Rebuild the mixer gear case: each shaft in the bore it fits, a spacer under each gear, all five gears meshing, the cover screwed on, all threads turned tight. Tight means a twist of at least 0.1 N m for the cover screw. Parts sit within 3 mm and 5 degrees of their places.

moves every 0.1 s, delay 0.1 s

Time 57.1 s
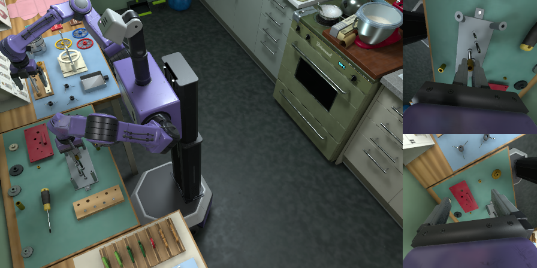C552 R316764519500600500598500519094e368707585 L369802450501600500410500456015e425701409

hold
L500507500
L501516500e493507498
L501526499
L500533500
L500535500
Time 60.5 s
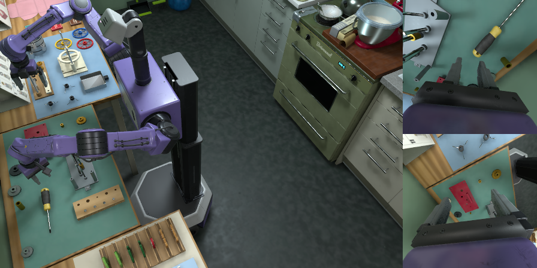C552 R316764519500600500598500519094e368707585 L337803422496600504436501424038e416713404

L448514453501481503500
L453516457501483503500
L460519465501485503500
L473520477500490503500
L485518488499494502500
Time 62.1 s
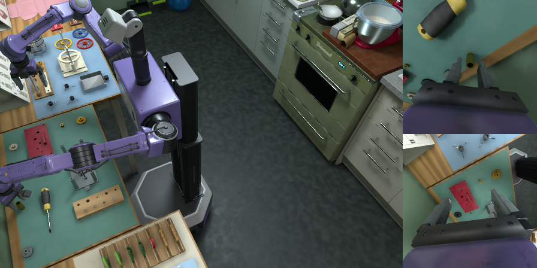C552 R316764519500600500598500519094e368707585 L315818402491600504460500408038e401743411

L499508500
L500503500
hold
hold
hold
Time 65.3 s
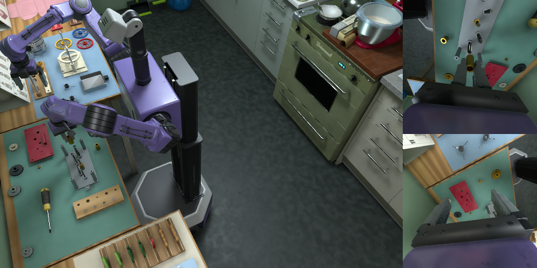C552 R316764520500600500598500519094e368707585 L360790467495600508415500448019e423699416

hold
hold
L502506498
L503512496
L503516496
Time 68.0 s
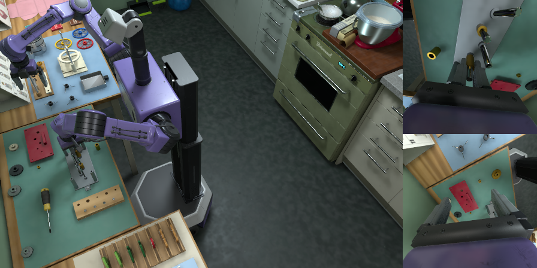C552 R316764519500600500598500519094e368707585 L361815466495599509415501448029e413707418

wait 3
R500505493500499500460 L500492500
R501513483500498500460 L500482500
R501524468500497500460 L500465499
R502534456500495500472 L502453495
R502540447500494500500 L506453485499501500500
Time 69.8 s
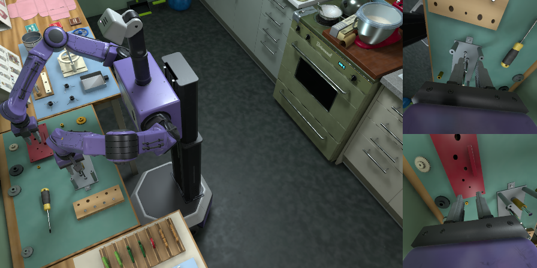C552 R317806466501600501592499539030e348721534 L377795424497600505412500452029e448702389

R502543456499495501500 L525500434498502498500
R501536471 L525500435497502498500e540518478
R500527484499498501500 L524500436497502498500e539520480
R499515495 L524499436497502499500e537521482
L523499439497502499500e534519486
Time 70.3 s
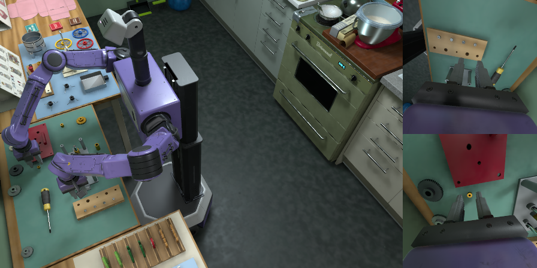C552 R318821452501600501590499544030e348732522 L386795399499600503411500454029e462708381

L520500449e526516490
L515501463498501498500e517512494
R500500500 L508501478
hold
L501500497
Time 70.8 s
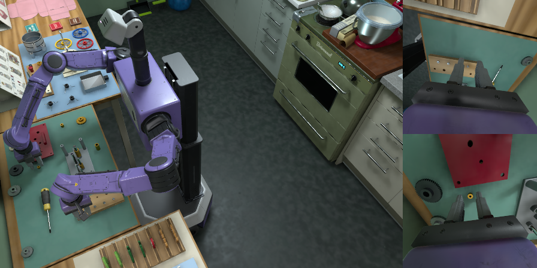C552 R317822452500600500590500544030e348733522 L393795380500600501410500456029e473715377

hold
hold
hold
R501504500
R501508500
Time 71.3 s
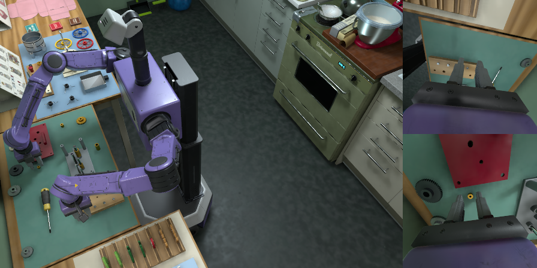C552 R317822452500600500590500544030e348733522 L393795379500600500410500456029e473715377

R501511500
R501511500
R501508500
hold
R500501500
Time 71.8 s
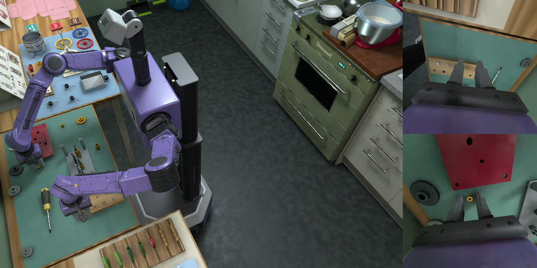C552 R318826452500600500590500544030e348734521 L393795379500600500410500456029e473715377

hold
hold
R500500500500500500470
hold
hold
hold
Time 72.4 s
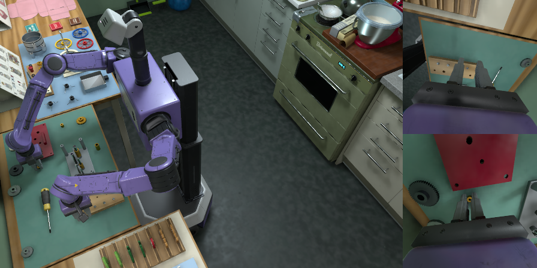C552 R318826452500600500590500544011e348735521 L393795379501600500410500456029e473715377

R500497500
R500491500
R503481500
R508471498
R520465495e505477507
R535465491
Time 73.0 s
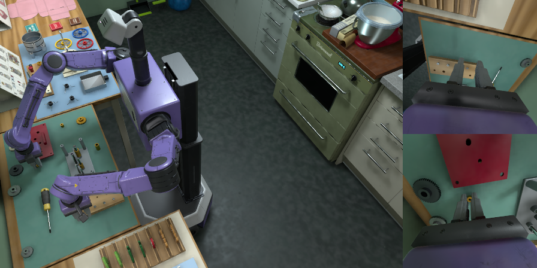C552 R319820451500600500590500544011e349729522 L393795379501600500410501456029e473715377

R548467488
R555470486
R559471485
R560471485500500499500
R561473485
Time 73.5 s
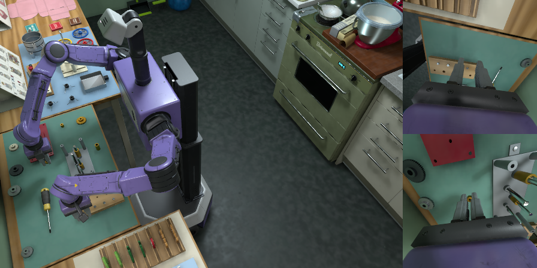C552 R337808447499600500590501544011e354719522 L393795379501600500410501456029e473715377

R561476485e521478490
R562481484e521482487
R562486484e522486484
R556491486e521489484
R545495489
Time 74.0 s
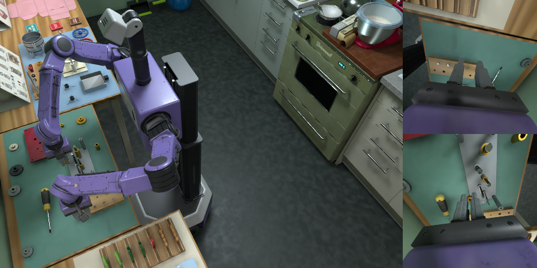C552 R362798440500600500590500544011e363709517 L393795379501600500410501456029e473714377

R528497493
R514499497
hold
hold
hold
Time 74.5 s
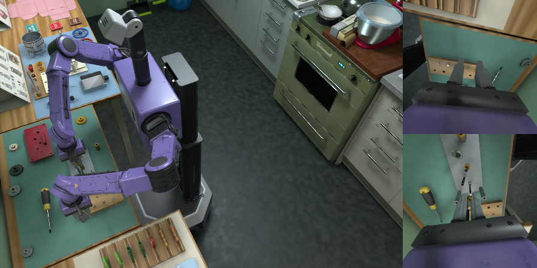C552 R374797437500600500590500544011e368707513 L393795379501600500410500456029e473715377

hold
R500505500
R500512500
R501516500
R501516500
R500513500
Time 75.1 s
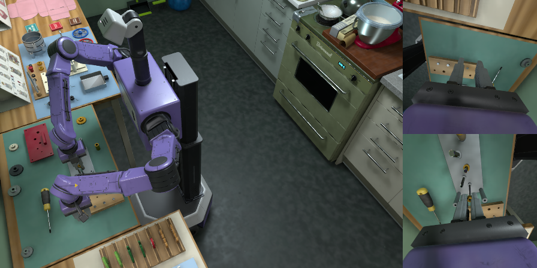C552 R375800437500600500590500544011e368708512 L393795379500600500410500456029e473715377

R500510500
hold
hold
hold
hold
R500507500
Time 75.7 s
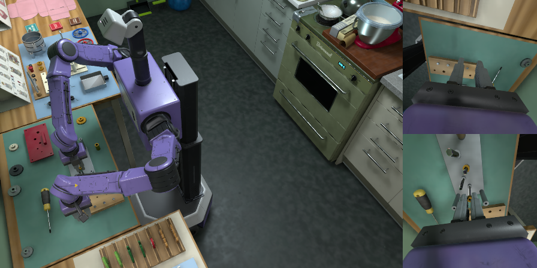C552 R375804437500600500590500544011e367710511 L393795379500600500410500456029e473715377

R500516500
R500527500
R499533500
R500535500e495517489
R499534501
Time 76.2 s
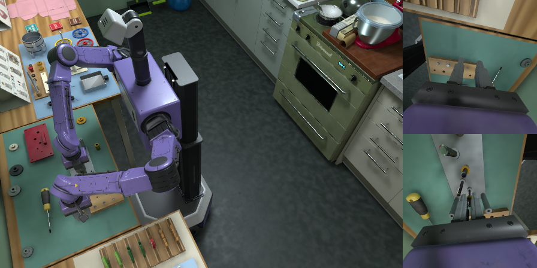C552 R375812437500600500590500544011e367713508 L393795379500600500410500456029e473715377

R500526501
R500517501
R500508500
hold
hold
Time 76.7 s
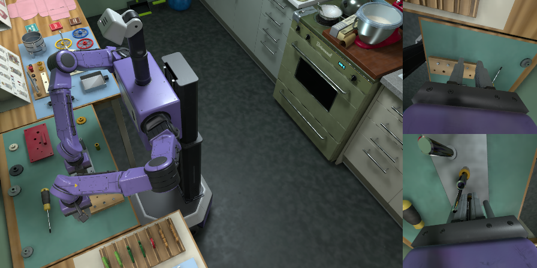C552 R375821437500600500590500544011e366718505 L393795379500600500410500456029e473714377

hold
R500500500500500500510
hold
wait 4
R500491500
R500480500
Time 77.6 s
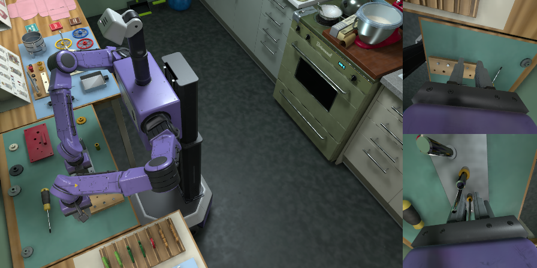C552 R375821437500600500590500544021e366718505 L393795379500600500410500456029e473714377

R500462500
R499449501500500500511
R497443506e501475524
R493447513
R485463526
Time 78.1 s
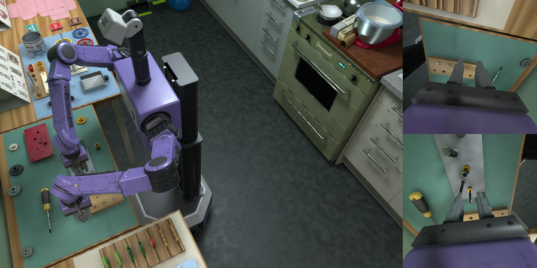C552 R374806437500600500590500544032e367710510 L393795379500600500410501456029e473714377

R476480540
R469494552
R465500558e481493553
R464503560e482497555
R464505560e484500556
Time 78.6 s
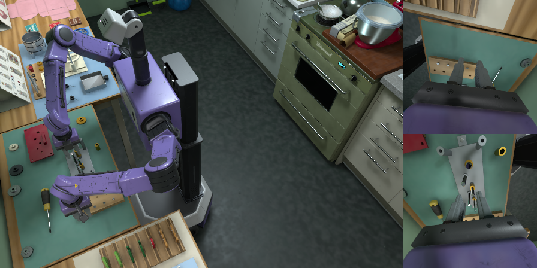C552 R365797453500600499590500544032e362703528 L393795379500600500410501456029e473715377

R465508560e487503555
R465511560e489506554
R466516559e491510552
R466520558e492513550
R466523557e494516548
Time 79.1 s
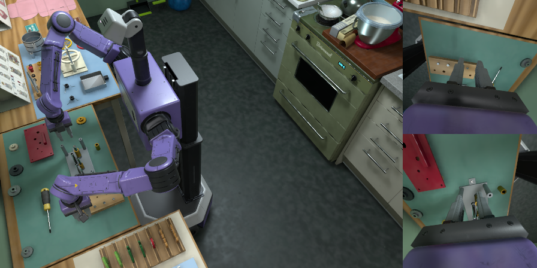C552 R350800477500600499590500544032e357705551 L393795379500600500410500456029e473714377

R466524557e496518547
R466525557e498521547
R467525556e500523545
R470527551e500523538
R475528543e499521529
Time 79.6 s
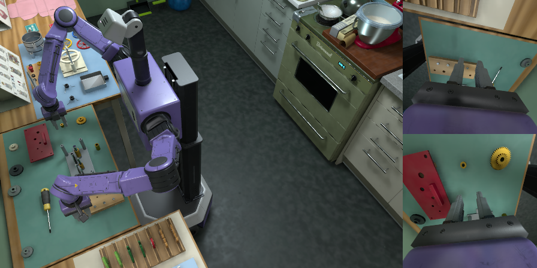C552 R336810501500600499590500544032e355713571 L393795379500600500410500456029e473715377

R484526529
R491521516
R497513506
hold
hold
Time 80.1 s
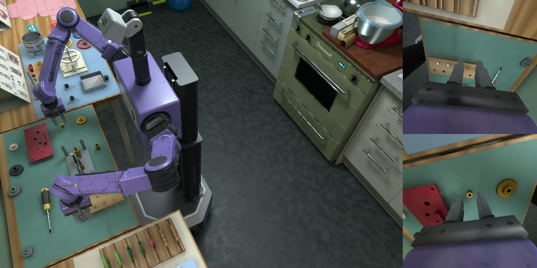C552 R329819512500600500590500544032e354719579 L393795379500600500410500456029e473714377

hold
R500503500
R500507500
R500513500
R500516500
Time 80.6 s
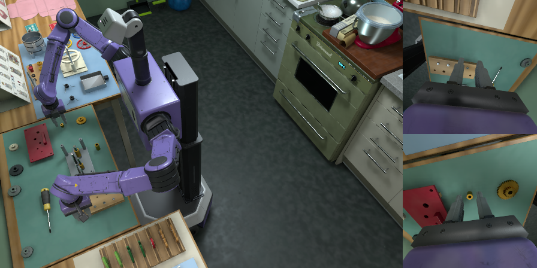C552 R330821513500600500590500544032e354720578 L393795379500600500410500456029e473714377

R500516500
R500512500
R500507500
hold
hold
